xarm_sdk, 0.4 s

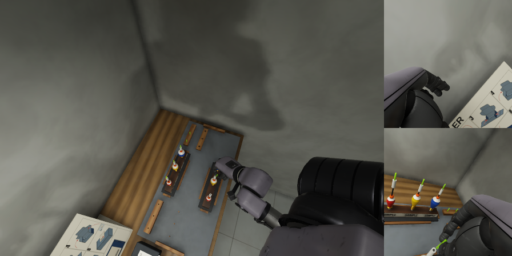R 225 -281 238, 8 10 -99, 93 -37 4, 0, tips 15 40 124, 21 55 125, 5 44 70, -11 41 62, -27 38 56. L 450 340 395, 0 0 -100, -100 0 0, 96, tips 15 12 123, 26 -105 124, 5 -106 125, -16 -106 122, -40 -102 103. Base. Head -54 60. Camera 199 -54 987, 29 -40 -87, -81 -58 0
right.set_servo_cartesian([225.2, -281.2, 237.8, 177.8, -7.3, 68.4])
right.set_gripper_position(0)
right.move_thumb(14.6, 40.2, 124.3)
right.move_index(21.1, 54.7, 125.3)
right.move_middle(5.0, 44.0, 69.6)
right.move_ring(-11.5, 40.9, 62.5)
right.move_little(-27.1, 37.7, 56.2)
left.set_servo_cartesian([449.6, 340.2, 395.4, 180.0, 0.0, -90.0])
left.set_gripper_position(850)
left.move_thumb(15.0, 12.0, 123.1)
left.move_index(25.9, -105.4, 124.4)
left.move_middle(5.0, -106.2, 125.3)
left.move_ring(-16.1, -106.3, 121.7)
left.move_little(-39.7, -102.0, 103.2)
base.move(0.0, 0.0, 0.0)
head.move(-54.3, 60.3)

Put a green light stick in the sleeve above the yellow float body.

right.set_servo_cartesian([227.3, -282.5, 229.4, 177.8, -7.4, 68.4])
right.move_thumb(15.7, 44.2, 123.1)
right.move_index(21.1, 51.6, 124.7)
right.move_middle(5.0, 44.0, 70.3)
right.move_ring(-11.3, 41.0, 62.4)
right.move_little(-27.1, 37.7, 56.7)
left.set_servo_cartesian([449.5, 340.0, 395.6, 180.0, 0.0, -90.0])
left.move_thumb(15.0, 11.9, 123.1)
base.move(0.0, 0.2, 0.0)
